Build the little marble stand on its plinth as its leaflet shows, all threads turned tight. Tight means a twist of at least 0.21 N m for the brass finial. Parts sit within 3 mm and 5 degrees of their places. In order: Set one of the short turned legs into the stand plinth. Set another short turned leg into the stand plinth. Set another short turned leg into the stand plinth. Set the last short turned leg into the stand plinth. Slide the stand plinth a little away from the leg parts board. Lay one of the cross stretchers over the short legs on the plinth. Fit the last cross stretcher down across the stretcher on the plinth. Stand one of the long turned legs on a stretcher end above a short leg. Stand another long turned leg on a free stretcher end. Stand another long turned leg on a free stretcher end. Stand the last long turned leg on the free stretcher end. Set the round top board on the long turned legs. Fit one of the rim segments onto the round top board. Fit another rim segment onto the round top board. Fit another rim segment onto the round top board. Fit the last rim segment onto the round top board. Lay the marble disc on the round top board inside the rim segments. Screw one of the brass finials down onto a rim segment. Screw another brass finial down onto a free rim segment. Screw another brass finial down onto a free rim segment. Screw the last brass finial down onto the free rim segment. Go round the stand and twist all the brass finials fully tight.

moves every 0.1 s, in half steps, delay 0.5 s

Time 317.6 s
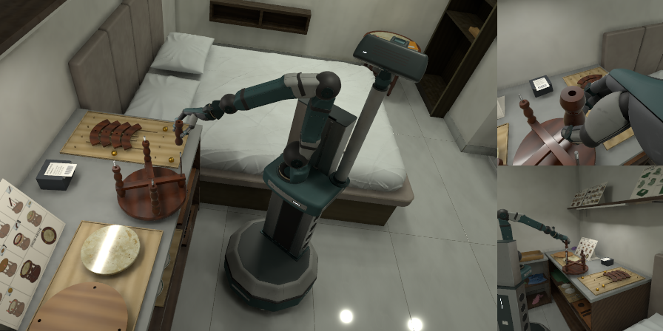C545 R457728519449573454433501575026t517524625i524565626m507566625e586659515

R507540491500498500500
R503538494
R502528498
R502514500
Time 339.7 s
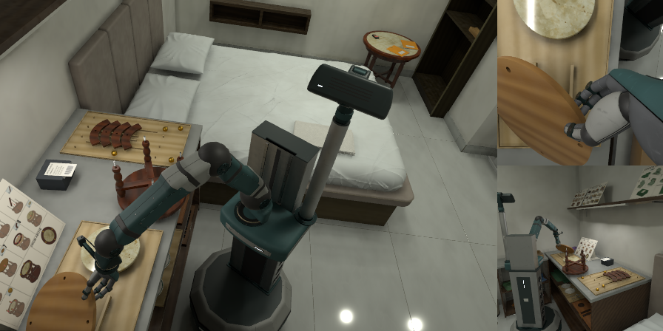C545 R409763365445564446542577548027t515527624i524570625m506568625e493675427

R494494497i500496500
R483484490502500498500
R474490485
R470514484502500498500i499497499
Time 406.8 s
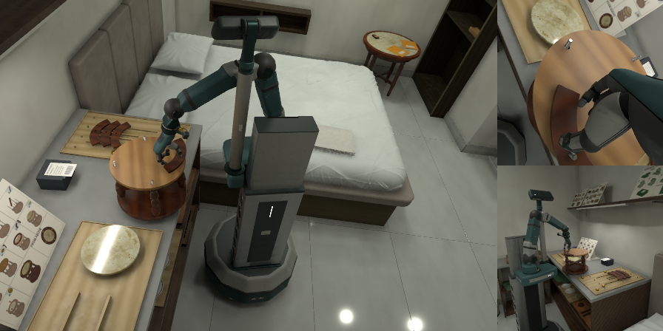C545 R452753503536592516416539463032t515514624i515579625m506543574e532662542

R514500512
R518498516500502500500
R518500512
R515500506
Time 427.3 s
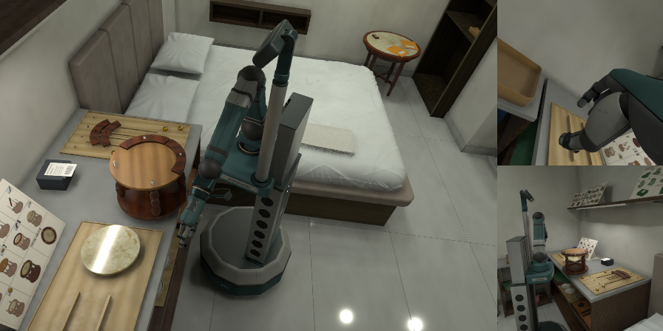C545 R483745404487592464469461413032t515515624i515579625m506544574e521665522

B501500515
R498500502
hold
hold
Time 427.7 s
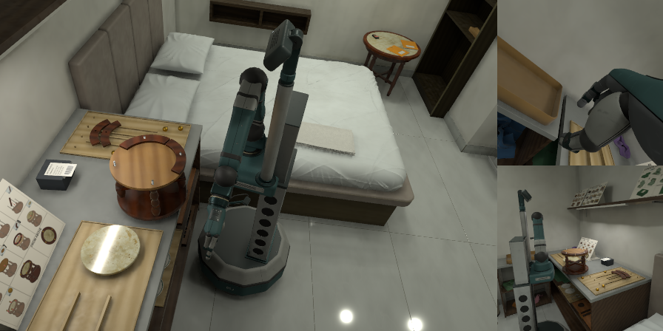C545 R502745397492592462481461410032t515515624i515579625m506544574e523665519

hold
R493500509
R485500520500502500500t500505500i500495500m500500499
R473500538502506500500t500502500i500497500m500499500
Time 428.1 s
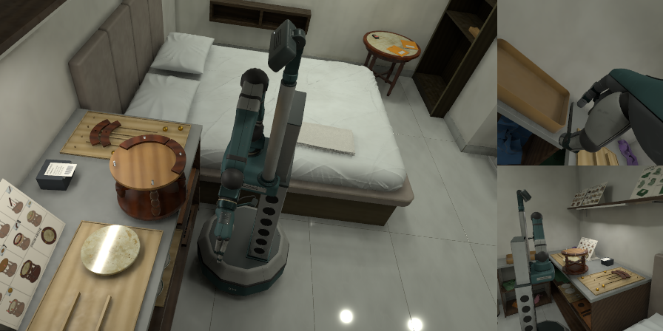C545 R505745396493592462484461409032t515515624i515579625m506544574e524665519

R459500556504508501500t501506500i501494500m500500499
R443498574504512501500t500499500i500501500m500500501
R435498588506516501500t500499500i500501500
R432500592506518501500
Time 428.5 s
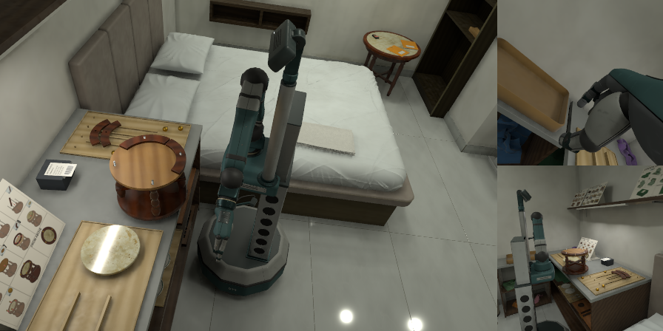C545 R504745398492592462483461409031t515515624i515579625m506544574e523664520

R430500594506518501500
R428500595508518501500
R426500595508520501500
R424500595506522501500
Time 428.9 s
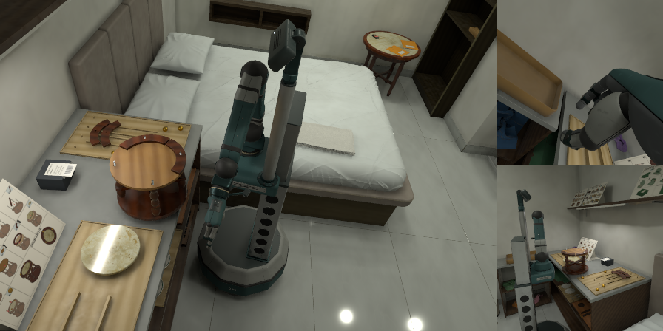C545 R493745413489593465476464410027t515518624i515576625m506544574e523661530

R424500595506522501500
R424498597508524501500
R424498597508524501500
R424500597508526499500
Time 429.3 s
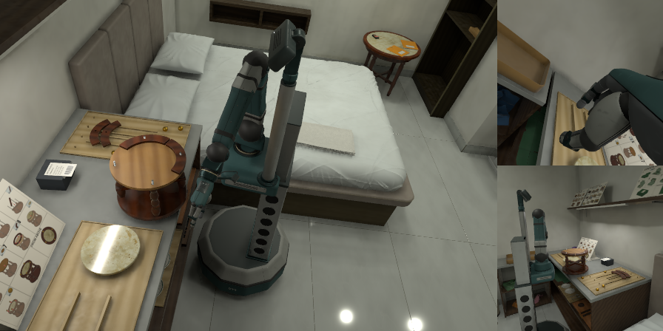C545 R479745432484594471464467413028t515517624i515577625m506544575e525659542

R424500597508526499500
R423500599508528499500
R421498600506528499500
R423498599506528499500
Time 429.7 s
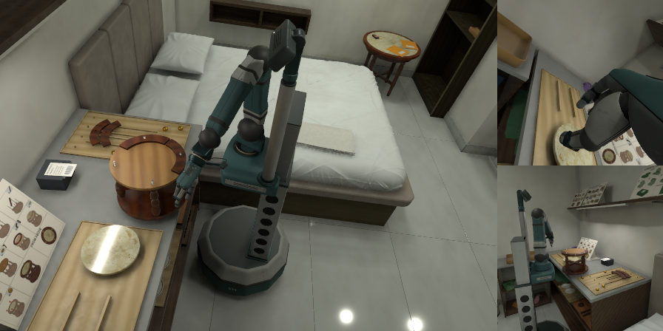C545 R465745451480595478450471418028t515517624i515577625m506544575e529659551

R423500599508528499500
R423500601508528499500
R423500599506528499500
R423500601506528497500
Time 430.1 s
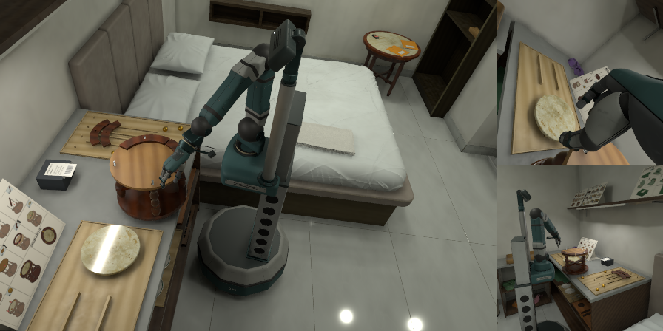C545 R450745470478596486435474428028t515517624i515577625m506544575e533659555

R423500601506528497500
R423500603506528497500
R423498603506526497500
R423498603506526497500
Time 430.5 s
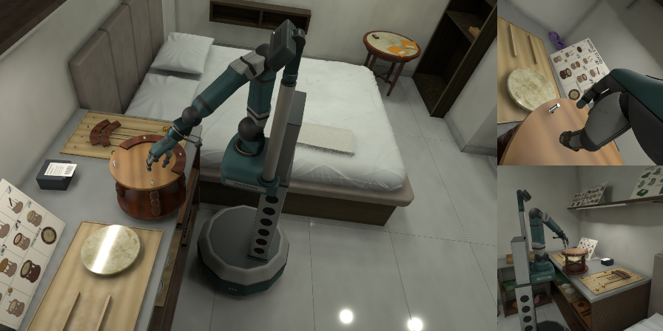C545 R436745490477597494422478441028t515517624i515577625m506544575e534659554

R423500603506524497500
R425500603506524497500
R425500603506522497500
R425500603504522497500
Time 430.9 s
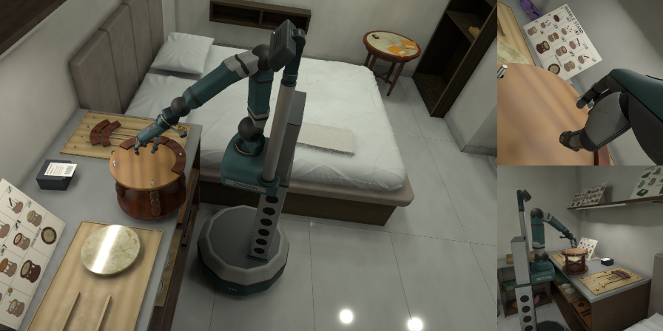C545 R421745509480598501412482457028t515517624i515577625m506544575e529659551

R425504603503520495500
R427510601503518495500
R427518601503518495500
R429526600504516497500
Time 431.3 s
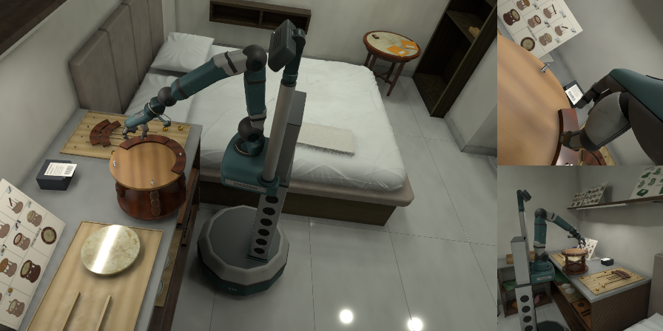C545 R406745528483598507405486472028t515517624i515577625m506544575e520659549

R431532598504514497500
R430538596504514497500
R432546594502514498500
R434552592501512496500
